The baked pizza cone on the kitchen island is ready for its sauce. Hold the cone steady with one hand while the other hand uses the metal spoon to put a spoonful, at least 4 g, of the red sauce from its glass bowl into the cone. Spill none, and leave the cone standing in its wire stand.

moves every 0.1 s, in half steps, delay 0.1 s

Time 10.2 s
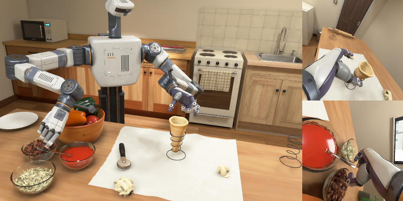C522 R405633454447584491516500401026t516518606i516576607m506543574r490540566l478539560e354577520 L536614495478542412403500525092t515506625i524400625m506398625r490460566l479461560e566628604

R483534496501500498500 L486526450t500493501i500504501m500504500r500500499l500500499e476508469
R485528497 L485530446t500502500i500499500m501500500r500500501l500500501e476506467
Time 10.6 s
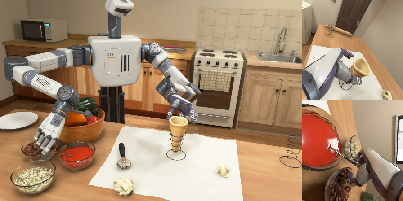C522 R402639453448585492516501401026t516518606i516576607m506543574r490540566l478539560e352579522 L533619484478543412403500525085t515502625i524402626m506401625r490460566l479461560e561630598

R491516498 L491520463t500501499e478506476
R493510497 L493512479e487502487
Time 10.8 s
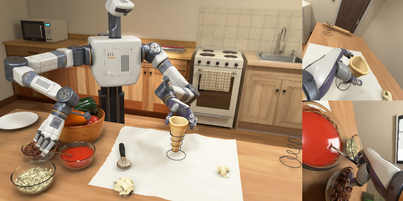C522 R401641453448585492516500401026t516518606i516576607m506543574r490540566l478539560e352580522 L531622480478542412403500525088t515505625i524402626m507401625r490460567l478461560e558631595

L496506493e495500495
Rm500501501 L500500500
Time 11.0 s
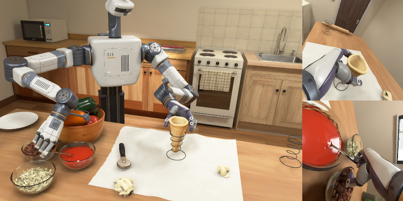C522 R401641453448585492516500401026t516518606i516576607m506543574r490540566l478539560e351580522 L531623478478543412403500525088t515504624i524402625m507401625r490460567l478461560e557631593

hold
hold
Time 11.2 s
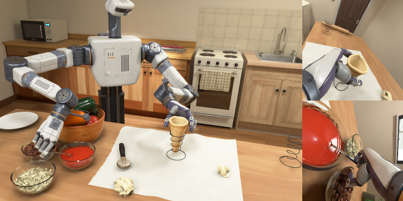C522 R401641453448585492516500401026t516518606i516576607m506543574r490540566l478539560e351580522 L531623478478542412403500525088t515505624i524402625m507401625r490460567l478461560e557631593

R500500500t501509500i501491500 Lt500490500i500511500m500509500
Rt501512500i501488501 Lt500487500i500513500m500512500
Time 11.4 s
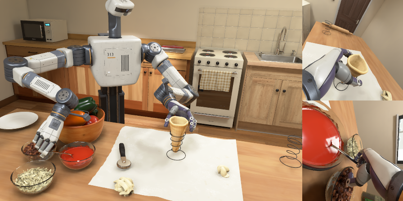C522 R401641453448585492516500401026t516518606i516576607m506544575r490540566l478539560e351580522 L531623478478542412403500525087t515504624i524402625m507401625r490460567l478461560e557631593

Ri501488500 Lt500488500i500513500m500512500
Rt501506500i501493500 Lt500496500i500506500m500505500
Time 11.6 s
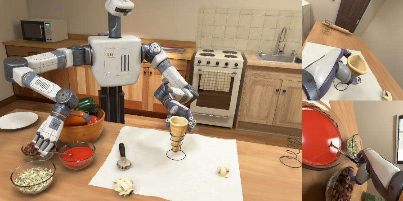C522 R401641453448585492516500401014t517527607i517567608m506544575r490540566l478539560e351580522 L531623478478542412403500525068t515495624i524413625m507411626r490460567l478461560e557631593

Ri501495500 Li500501500
Rt500504500i500496500 Lt500495500i500502500m499501499r500500499l500500499
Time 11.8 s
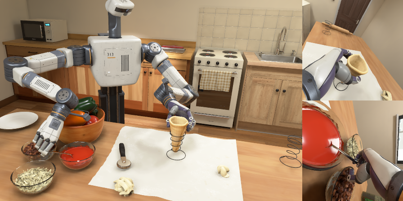C522 R401641453448585492516500401008t517530607i518563608m506544575r490540566l478539560e351580522 L531623478478542412403500525065t515494624i524414625m507414626r490460567l478461560e557631593

Rt499497499i500498499m500500499r500500499 Lt501489500i500504500m499503499r500500497l501500497
Rt500499498i501495498m500500498r500500498l501500498 Lt501487499i500506500m500504499
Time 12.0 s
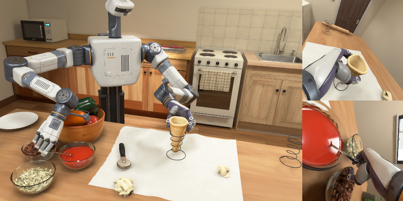C522 R401641453448585492516500401005t517532607i518561608m506544575r490540566l478539560e351580522 L531623478478543412403500525064t515493624i524414625m506414625r490460566l478461560e557631593

Rt500502498i501493497m500500497r500500497l501500497 Lt501489500i499507500r500500497
Rm500500497r500500497 Lt501489500i499510500m500505500r500500497l501500497
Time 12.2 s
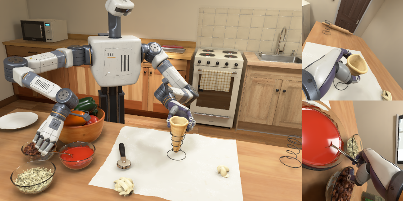C522 R401641453448585492516500401006t517530605i518559607m506544573r490540565l479539559e351580522 L531623478478543412403500525061t515490624i524414625m506416625r490460564l479461558e557631593

Rt501504499m500500497r500500497l501500497 Lr500500497
Rt500499501i499505502m500500503r500500502l500500502 Lr500500497
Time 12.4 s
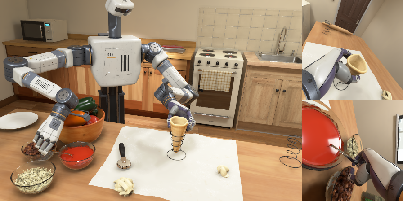C522 R401641453448585492516500401001t517533605i519555606m506544571r490540563l479539557e351580522 L531623478478543412403500525059t514490625i524415625m506417625r490460562l479461556e557631593

Rt500501501i499506503r500500502l500500502 Lt502491499i500507500m500502500r500500497l500500498
Rt500500502i499507503m500500504 Li500506500m500501500l500500498
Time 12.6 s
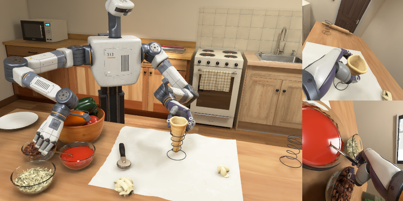C522 R401641453448585492516500401002t518533605i519557606m507544572r490540564l479539557e351580522 L531623478478543412403500525058t514490625i524416625m506418625r490460561l479461555e557631593

Rt500501501i500502501m499500503r500500502l500500502 Lt502493500i500505500r500499497l500499498
Rm500500501l500500501 Lt501496500i499504500m500499500r500499499
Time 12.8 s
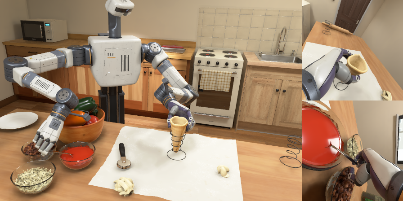C522 R401641453448585492516500401003t518534606i518561608m507544574r490540565l479539558e351580522 L531623478478543412403500525057t515489624i524416625m506418625r490460559l479461553e557631593

Ri500499499 Lt501498500r499498500l500499500
Rm500500499 Lt501499500i500503500m500498500r499499501l500500501
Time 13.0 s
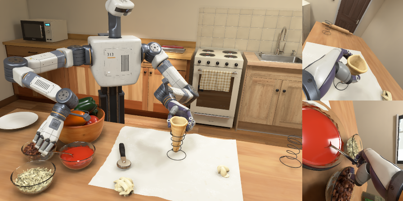C522 R401641453448585492516500401003t518534606i518561608m506544575r490540566l478539560e351580522 L531623478478543412403500525058t515489624i524416625m506418625r491459558l479460553e557631593

R502498500502500491500 Li500502500r500500502l500500502
R503496497506500480500 Lt501499500r500500503l500501503
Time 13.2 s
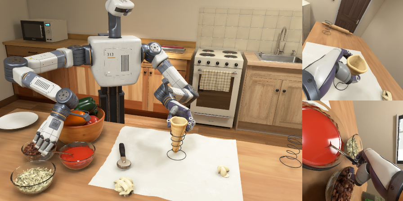C522 R401641453448585492516500401003t518534606i518560608m506544575r490540566l478539560e351580522 L531623478478543412403500525059t515490624i524416625m506417625r490459559l479460553e557631593

R503496497510502471500 Lt500497500i500503500
R505496497513502466500 Lt500495500i500504500m500501500
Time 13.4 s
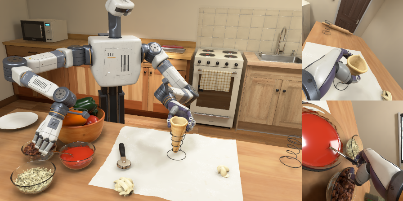C522 R401641453455589494516502401003t518534606i518560608m506544574r490540566l478539560e350580523 L531623478478542412403500525059t515491624i524416625m506416625r490459561l478460555e557631593

R508498498514502464500i500499500 Lr500500499l501499499
R508500500512500464500 Lt501494500i500504500m500502500
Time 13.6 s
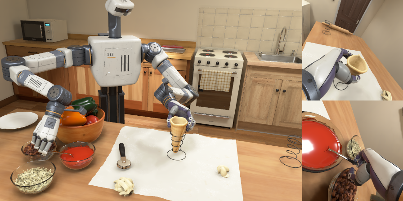C522 R402641453466594499516504401003t518534606i518561608m506544574r490540566l478539560e348580524 L531623478478542412403500525059t515490624i524416625m506416625r490459562l478461556e557631593

R507502503510500465500 Lt501495500
R502500501510500463500i500498499 Lt501497500
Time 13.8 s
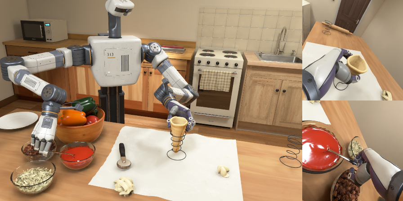C522 R404642453477597503516506402003t518534606i518561609m506543574r490540566l478539560e346580526 L531623478478543412403500525058t515490624i524416626m506417625r490459561l479460555e557631593

R498500500510500463500 Lt501498500i499503500m500499500
R494500499510500463500 Lr500500501l500500501
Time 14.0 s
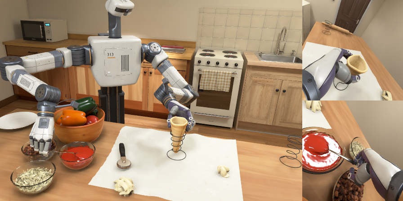C522 R405642453490599506517508402003t518534606i518561609m506543574r490540566l478539560e343581528 L531623478478543412403500525057t515490624i524416626m506418625r490459560l479460555e557631593

R491496498510500465500i501497498 Lt501499500r500500502l500501502
R489490496509500469500i501497497
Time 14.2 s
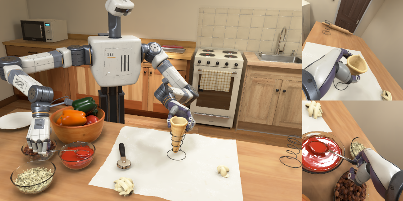C522 R404642453502600509518509402003t518534606i518561609m506543574r490540566l478539560e340581530 L531623478478543412403500525058t515490624i523416626m506417625r490459561l479460555e557631593

R491490496505500478500 Lt501498500i500503500
Rm500500502 Lt501496500
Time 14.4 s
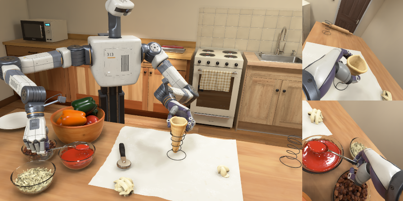C522 R404641453512599512519510402002t518534606i518560608m506543574r490540566l478539560e338582532 L531623478478543412403500525059t515491624i523416626m506417625r490459562l479461556e557631593

Ri500498498 Li500503500m500501500
Rm500501502
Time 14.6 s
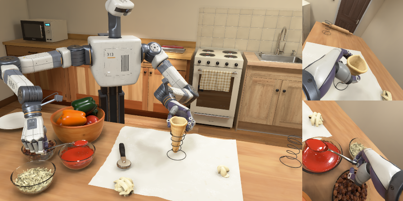C522 R403640453514598512519510402002t518534606i518560608m506543574r490540566l478539560e337582533 L531623478478543412403500525059t515490624i523416626m506417625r490459562l479461557e557631593

Lr500500499l500500499
hold
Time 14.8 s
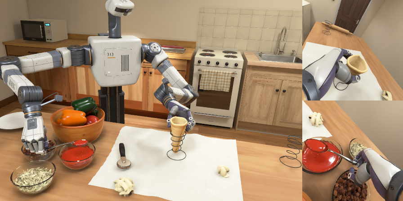C522 R403640453514598512519510402002t518534606i518560608m506543574r490540566l478539560e337582533 L531623478478543412403500525058t515490624i523416626m506418625r490459562l479461557e557631593

hold
Lt501497500m500499500
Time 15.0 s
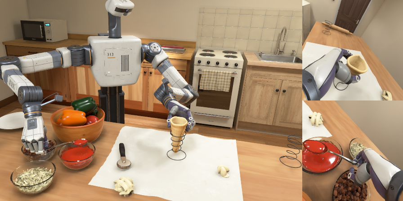C522 R403640453514598512519510402002t518534606i518560608m506544574r490540566l478539560e337582533 L531623478478543412403500525058t515490624i523416626m506418625r490459562l478461556e557631593

Lt501498500i500502500r500500501l501500501
hold
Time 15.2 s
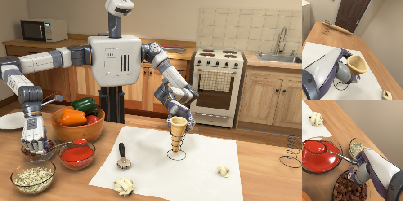C522 R403640453514598512519510402002t518534606i518560608m506544574r490540566l478539560e337582533 L531623478478543412403500525058t515490624i523416626m506417625r490459562l478461556e557631593

hold
Li500503500
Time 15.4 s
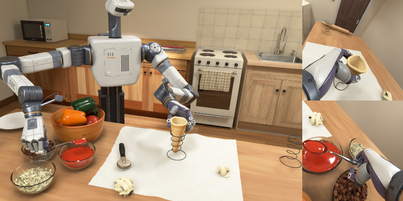C522 R403640453514598512519510402002t518534606i518560608m506544574r490540566l478539560e337582533 L531623478478543412403500525059t515490624i523416626m506417625r490459562l479461557e557631593

Lt500497500
Rm500500501
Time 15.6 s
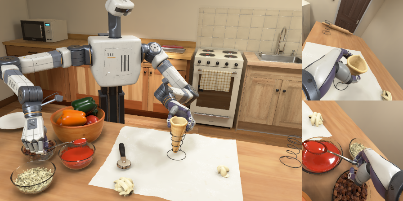C522 R403640453514598512519510402002t518534606i518560608m506544574r490540566l478539560e337582533 L531623478478543412403500525059t515490624i523416626m506417625r490459563l479461557e557631593

hold
hold
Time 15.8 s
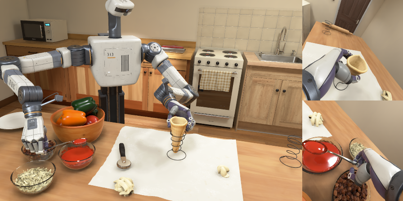C522 R403640453514598512519510402002t518534606i518560608m506544574r490540566l478539560e337582533 L531623478478543412403500525059t515490624i524417626m506417625r490459563l479461557e557631593

Lt501497500
hold
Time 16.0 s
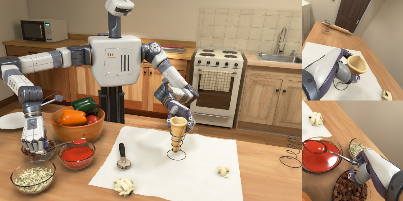C522 R403640453514598512519510402002t518534606i518560608m506543574r490540566l478539560e337582533 L531623478478543412403500525058t515490624i524417626m506417625r490459563l479461557e557631593

hold
hold
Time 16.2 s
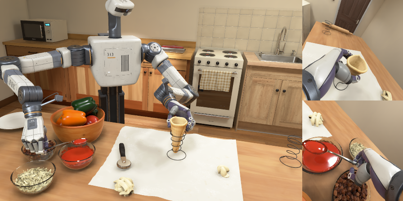C522 R403640453514598512519510402002t518534606i518560608m506543574r490540566l478539560e337582533 L531623478478543412403500525058t515490624i524417626m506417625r490459563l479461557e557631593

hold
hold
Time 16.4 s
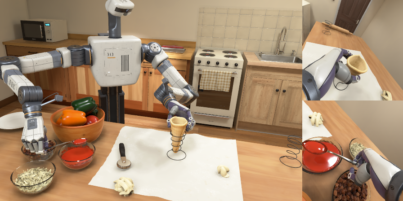C522 R403640453514598512519510402002t518534606i518560608m506543574r490540566l478539560e337582533 L531623478478543412403500525058t515490624i524417626m506417625r490459563l479461557e557631593

Rm500501500
hold
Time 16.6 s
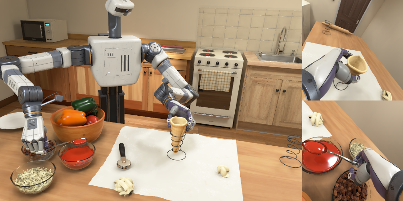C522 R403640453514598512519510402002t518534606i518560608m506543574r490540566l478539560e337582533 L531623478478543412403500525059t515490624i524417626m506417625r490459563l479461557e557631593

hold
hold
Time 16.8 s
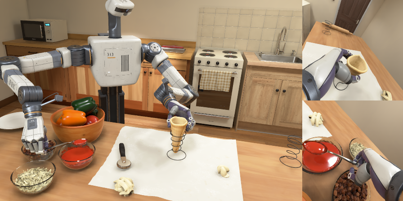C522 R403640453514598512519510402002t518534606i518560608m506544574r490540566l478539560e337582533 L531623478478543412403500525059t515490624i524417626m506417625r490459563l479461557e557631593

Rm499500501
hold
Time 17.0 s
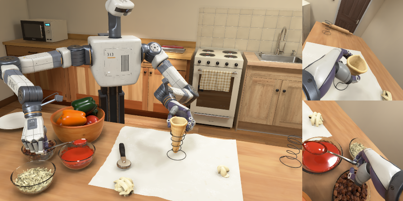C522 R403640453514598512519510402002t518534606i518560608m506544574r490540566l478539560e337582533 L531623478478543412403500525059t515490624i524417626m506417625r490459563l479461557e557631593

hold
Rm500499502
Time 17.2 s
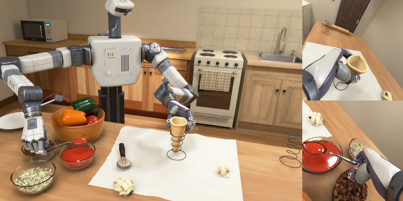C522 R403640453514598512519510402002t518534606i518559608m506544574r490540566l478539560e337582533 L531623478478543412403500525059t515490624i524417626m506417625r490459563l479461557e557631593

hold
hold
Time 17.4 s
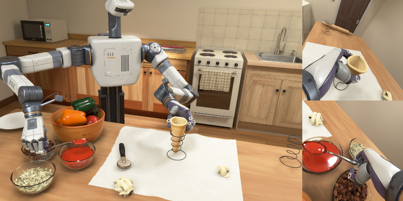C522 R403640453514598512519510402002t518534606i518559608m506543574r490540566l478539560e337582533 L531623478478543412403500525059t515490624i524417626m506417625r490459563l479461557e557631593

hold
hold
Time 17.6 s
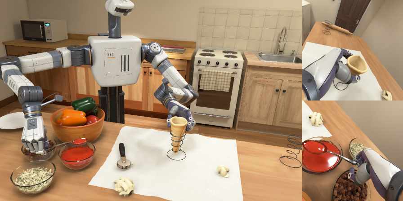C522 R403640453514598512519510402002t518534606i518559608m506543575r490540566l478539560e337582533 L531623478478543412403500525059t515490624i524417626m506417625r490459563l479461557e557631593

R507494503
R515488503m500501500
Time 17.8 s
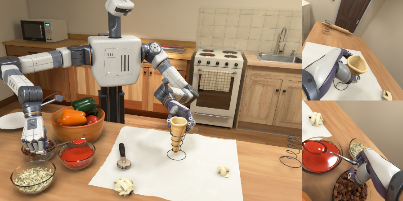C522 R403640453514598512519510402002t518534606i518559608m506543575r490540566l478539560e337582533 L531623478478543412403500525059t515490624i524417626m506417625r490459563l479461557e557631593

R528478504501500498500
R536472506
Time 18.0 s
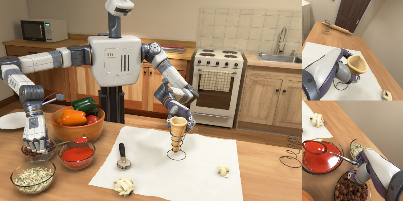C522 R405639453514598512519510402002t518534606i518559608m506543574r490540566l478539560e338582533 L531623478478543412403500525059t515490624i524417626m506417625r490459563l479461557e557631593

R549466509501498498500
R560462511
